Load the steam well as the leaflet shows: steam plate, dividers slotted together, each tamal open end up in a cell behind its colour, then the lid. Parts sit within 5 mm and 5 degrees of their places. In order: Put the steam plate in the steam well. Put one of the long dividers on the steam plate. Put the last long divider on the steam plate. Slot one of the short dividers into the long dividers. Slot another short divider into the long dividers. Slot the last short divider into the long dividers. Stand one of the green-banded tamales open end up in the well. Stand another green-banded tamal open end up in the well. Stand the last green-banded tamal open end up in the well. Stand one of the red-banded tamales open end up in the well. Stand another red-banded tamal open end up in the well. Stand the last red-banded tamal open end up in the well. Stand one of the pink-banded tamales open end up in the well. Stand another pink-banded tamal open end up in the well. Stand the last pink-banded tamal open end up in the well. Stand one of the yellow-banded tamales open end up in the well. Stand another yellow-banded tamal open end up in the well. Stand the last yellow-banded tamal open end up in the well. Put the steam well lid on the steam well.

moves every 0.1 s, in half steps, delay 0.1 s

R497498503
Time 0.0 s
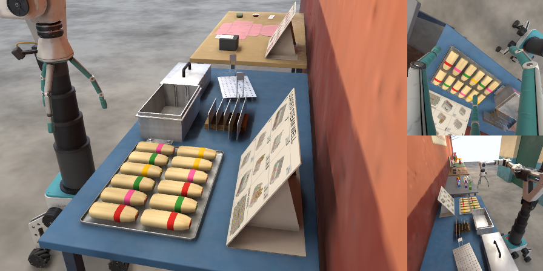C528 R404601475500600500510500599175t500404700i583548700m417548700e315524483

Rt500506500i495497500m505497500
Rt500512500i490494500m510494500
R499500502t500512500i490494500m510494500
Rt500511500i491495500m509495500
Rt500511500i490495500m510495500
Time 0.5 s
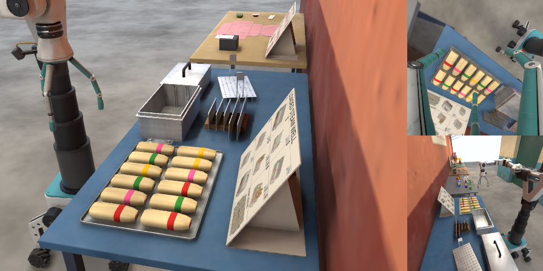C528 R404601475500600500510500599156t500416700i573542700m427542700e315524483

Rt500511500i491495500m509495500
Rt500511500i491495500m509495500
Rt500511500i491494500m509494500
Rt500511500i491494500m509494500
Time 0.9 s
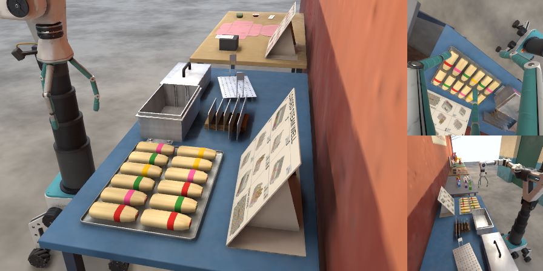C528 R404601475500600500510500599128t500431700i561536700m439536700e315524483

Rt500511500i490494500m510494500
R498494506t500511500i490495500m510495500
Rt500511500i490495500m510495500
R498494506t500512500i490494500m510494500
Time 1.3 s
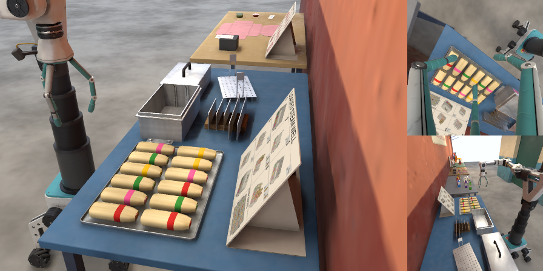C528 R404601475500600500510500599098t500446700i549528700m451528700e315524483

Rt500512500i490494500m510494500
Rt500512500i490494500m510494500
Rt500512500i489494500m511494500
Rt500513500i489494500m511494500
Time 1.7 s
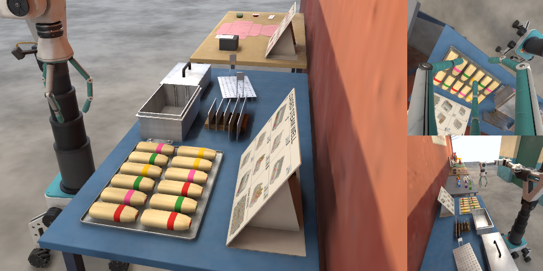C528 R404601475500600500510500599068t500462700i536521700m464521700e315524483

Rt500506500i489494500m511494500
Rt500505500i495497500m505497500
Ri499499499m501499499 B502502497
Rt500508498i494496498m506496498 B509510486
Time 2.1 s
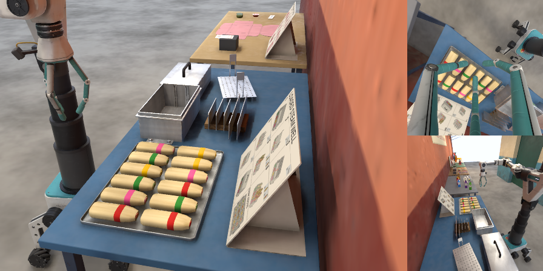C528 R404601475500600500510500599041t500473700i523513700m477513700e315524483

Rt500501500i498499500m502499500 B520521471
Rt500502500i497498500m503498500 B532531456
Rt500497501i501501501m499501501 B539538446
B543542441
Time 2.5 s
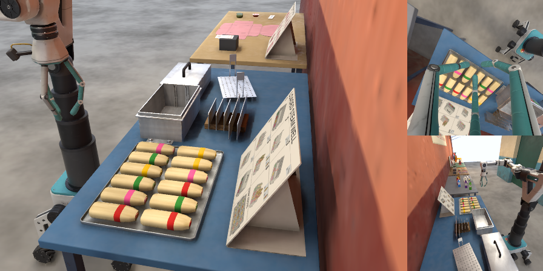C528 R400602476500600501518499598033t500478699i520512699m480512699e313524491

B542541442
B537535448
B528526460
B516514476
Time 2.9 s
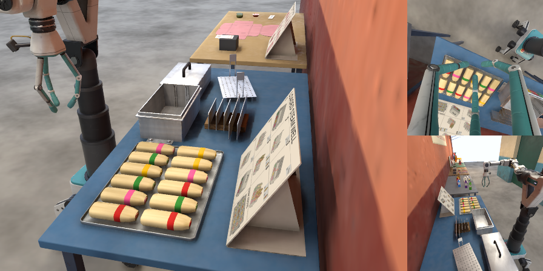C528 R396600485500600499533501594035t500476700i520512700m480512700e310524512

hold
hold
hold
hold
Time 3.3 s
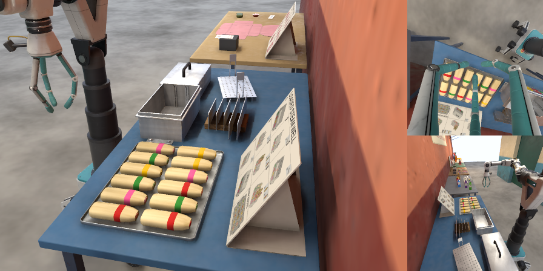C528 R393601485500600500537500593035t500476700i520512700m480512700e310524516

hold
hold
hold
hold
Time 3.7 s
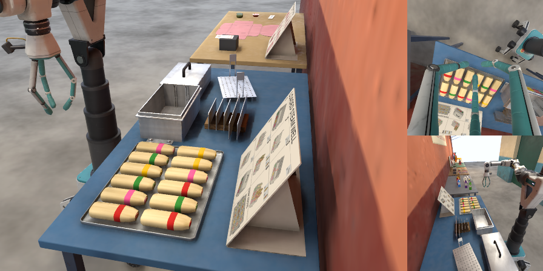C528 R393601484500600500537500593035t500476700i520512700m480512700e310524516

hold
hold
R510500513500490500500
R523500528501478498500
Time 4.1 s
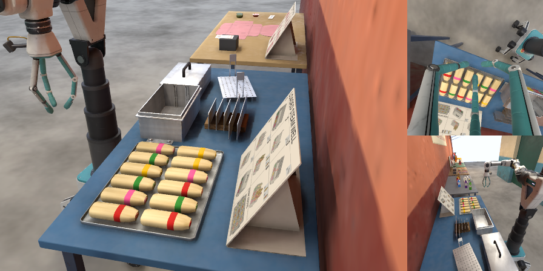C528 R393601485500600500537500593035t500476700i520512700m480512700e310524516

R547504553504456498500
R567508576507436495500
R584510593508420494500
R590512601508414494500
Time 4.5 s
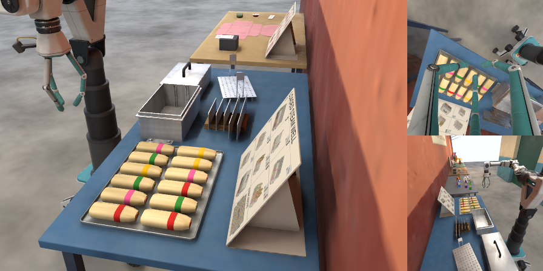C528 R400602492501600502517498599035t500476700i520512700m480512700e313526514

R593512603508412491500
R595512605508410491500
R592512605508410488500
R593512606508410488500
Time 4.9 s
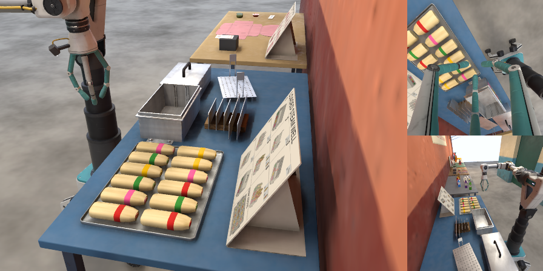C528 R415604508503600507467494594035t500476700i520512700m480512700e325534508

R592512605507410485500
R595512605506410484500
R593512603504410483500e601548486
R592512605506412481500
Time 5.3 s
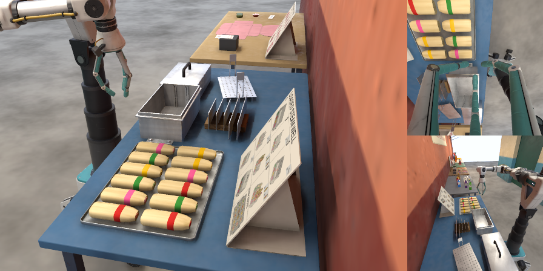C528 R432607526504599513423495564035t500476700i520512700m480512700e341544503

R592512605504412480500
R593512603504412480500
R592514605504412477500
R595514605504412477500
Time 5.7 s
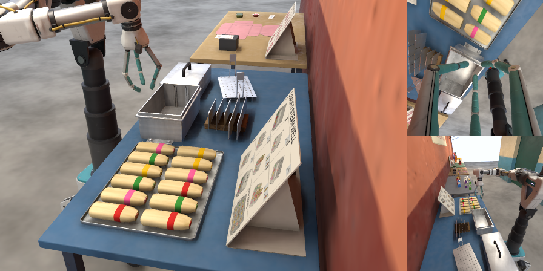C528 R448609543507598519402503517035t500476700i520512700m480512700e360552502

R593514603504412474500
R592512605502414473500
R593512603501414472500
R592512605501414472500
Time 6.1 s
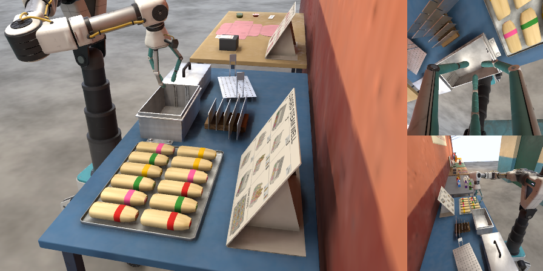C528 R464612561508596525407517467035t500476700i520512700m480512700e380560505

R592512605500414469500
R593514603500414469500
R593514603500416466500
R593514603500416466500
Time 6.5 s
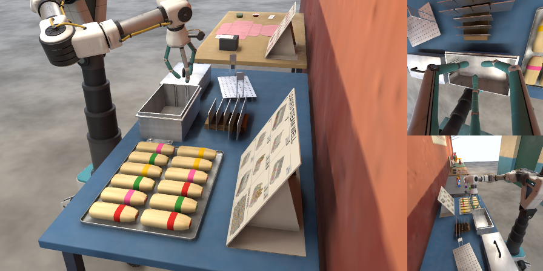C528 R480614578510595530439530427035t500476700i520512700m480512700e398565513

R592514605499416465500
R592512605499416465500
R592512605498416462500
R592514605497418461500
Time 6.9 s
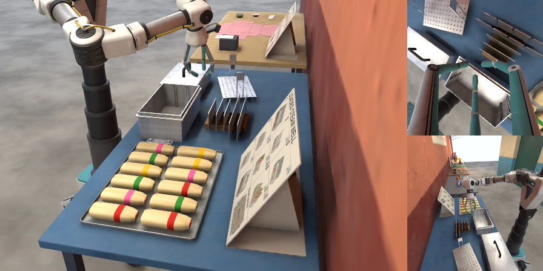C528 R498617598512592536493537407035t500476700i520512700m480512700e418569527

R593514603498418459500
R593512603497418458500
R593512603498418456500
R592512605496420455500
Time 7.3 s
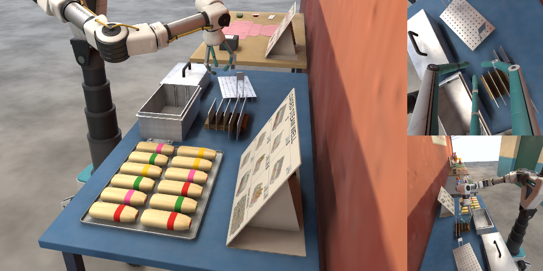C528 R512619613513590541539533414035t500476700i520512700m480512700e428570537

R589514599496424455500
R583512594495428456500
R567510576496444465500
R547506556496460473500
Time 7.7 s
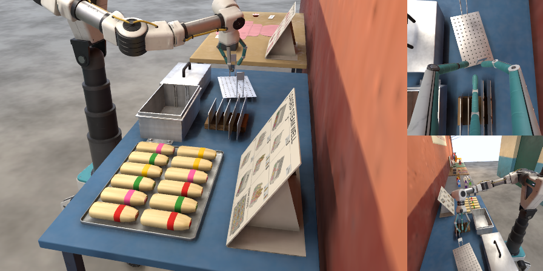C528 R528622630516587546579517441035t500476700i520512700m480512700e439570553

R525502532497478485500
R510500513499490492500
hold
hold
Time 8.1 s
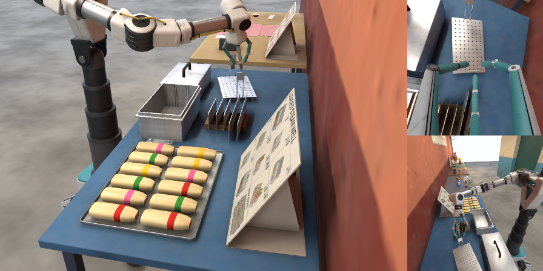C528 R534623637517586548590507457035t500476700i520512700m480512700e443569561

hold
hold
R499506502
R499516502
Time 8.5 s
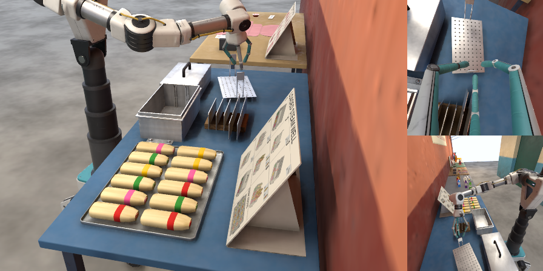C528 R534623637517586548590506457035t500476700i520512700m480512700e443570560

R498532499
R497544500
R497552500
R499552502
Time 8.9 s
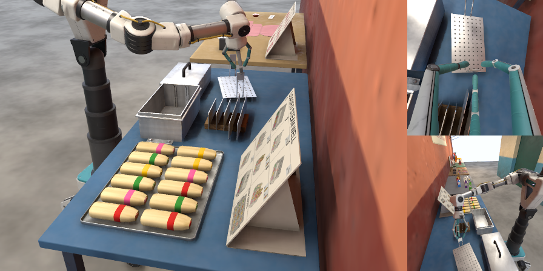C528 R534628636517586548590506457035t500476700i520512700m480512700e443572561

R499544502
R499532502
R497518503
hold
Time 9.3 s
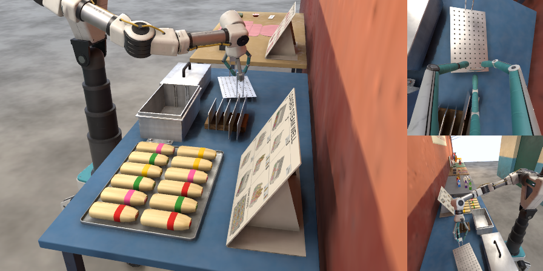C528 R534636636517586548590506457035t500476700i520512700m480512700e442575562

hold
Rt500503500i498498500m502498500
Rt500506500i496497500m504497500
Ri496497500m504497500
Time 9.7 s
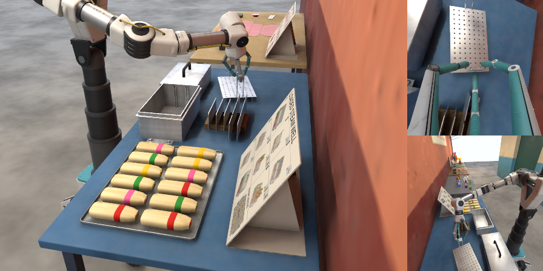C528 R534636636517586548590506457032t500478700i519511700m481511700e441576562

Rt500506500i495498500m504498500
Rt500506500i495498500m504498500
Rt500506500i496498500m504498500
Rt500506500i495497500m504498500
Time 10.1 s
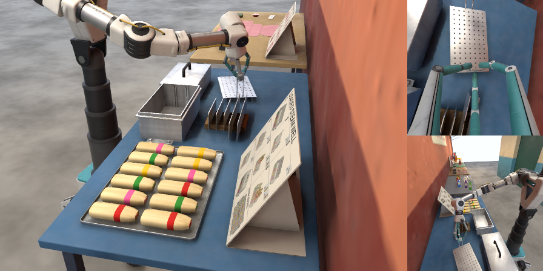C528 R534636636517586548590506457018t500486700i514508700m486508700e441576562

Rt500501500i495497500m504498500
Ri495497500m504498500
Ri495497500m500500499
Ri494497499m500500499
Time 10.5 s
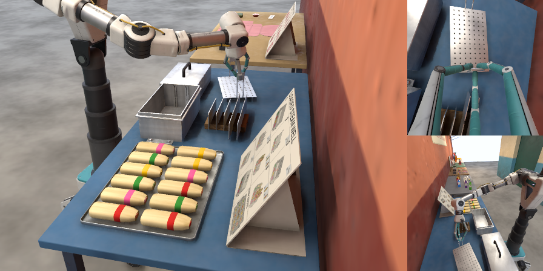C528 R534636636517586548590506457011t500487700i510505700m489506700e441576562

Ri493497499
Rt500505499i494498498m505497499
Rt500509497i490496496m510494497
Ri490496495
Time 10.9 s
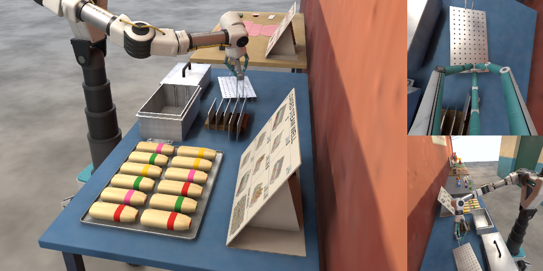C528 R534636636517586548590506457008t500490700i507502700m488506699e441576562

Rt500508497i488496495m512493496
Rt500508497i488496495m514492495
Rt500509497i487495495m516491494
Rt500510496i485495494m517490493
Rt500511496i484494494m518489493
Ri484494493m519488492
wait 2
R499488502t500511496i484495493
R499476502
R497450500
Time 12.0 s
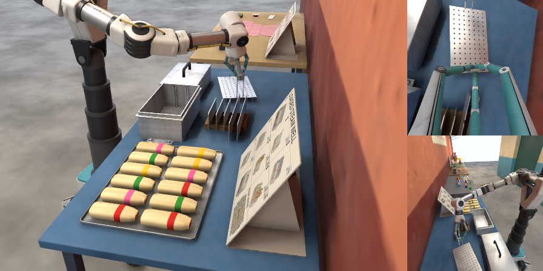C528 R534636636517586547590506457004t500492698i504500699m489507699e442575562

R494428498t500512496i482495493m521487491
R483410489502502501500t500514494i480495491m522486490
R471400475t500516494i477494490m525484489
R457402461500504503500t500517494i477493490m526483488
